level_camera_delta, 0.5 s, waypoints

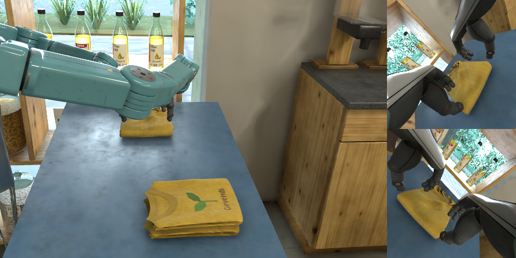R -58 529 1167, -3 99 10, -26 -11 96, 42, tips 15 18 124, 22 75 125, 4 75 125. L -182 531 1153, 3 99 10, -26 11 -96, 42, tips 15 -18 124, 21 -75 125, 4 -75 126. Base. Camera 1417, 2 45 89, 100 -5 0

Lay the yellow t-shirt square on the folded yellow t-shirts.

R492562502502500500501t500500500i500499500m500500500 L497561499501500500501t500500500i500501500m500500500 B500500500
